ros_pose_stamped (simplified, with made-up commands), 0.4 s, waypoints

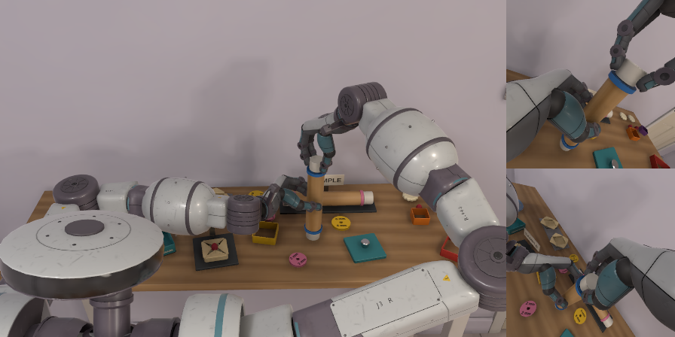R 654 -407 270, 0 0 -100, 83 56 0, 29, tips 22 33 153, 35 82 154, 9 83 155. L 656 -400 142, 16 -88 -45, -98 -18 -1, 36, tips 22 -29 153, 33 -85 154, 10 -86 154. Camera -388 -297 1015, 81 5 -59, 3 -100 -3
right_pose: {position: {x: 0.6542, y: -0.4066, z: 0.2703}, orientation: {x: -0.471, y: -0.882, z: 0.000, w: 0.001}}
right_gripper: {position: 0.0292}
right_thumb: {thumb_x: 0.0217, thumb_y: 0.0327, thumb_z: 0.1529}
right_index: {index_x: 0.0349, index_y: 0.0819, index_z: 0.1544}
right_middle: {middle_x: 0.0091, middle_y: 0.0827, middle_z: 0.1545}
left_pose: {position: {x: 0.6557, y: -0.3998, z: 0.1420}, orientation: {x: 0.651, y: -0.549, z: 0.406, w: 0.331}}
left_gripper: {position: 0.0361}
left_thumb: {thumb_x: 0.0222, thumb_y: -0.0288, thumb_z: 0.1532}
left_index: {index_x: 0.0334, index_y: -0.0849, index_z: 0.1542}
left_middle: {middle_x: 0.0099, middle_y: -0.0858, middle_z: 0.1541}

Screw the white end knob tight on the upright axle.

right_pose: {position: {x: 0.6553, y: -0.4049, z: 0.2690}, orientation: {x: -0.748, y: -0.664, z: -0.005, w: -0.002}}
right_gripper: {position: 0.0145}
right_thumb: {thumb_x: 0.0256, thumb_y: 0.0686, thumb_z: 0.1398}
right_index: {index_x: 0.0317, index_y: 0.0631, index_z: 0.1485}
right_middle: {middle_x: 0.0081, middle_y: 0.0633, middle_z: 0.1471}
left_pose: {position: {x: 0.6568, y: -0.4000, z: 0.1387}, orientation: {x: 0.653, y: -0.549, z: 0.405, w: 0.330}}
left_gripper: {position: 0.0213}
left_thumb: {thumb_x: 0.0242, thumb_y: -0.0659, thumb_z: 0.1411}
left_index: {index_x: 0.0309, index_y: -0.0649, index_z: 0.1482}
left_middle: {middle_x: 0.0085, middle_y: -0.0677, middle_z: 0.1480}
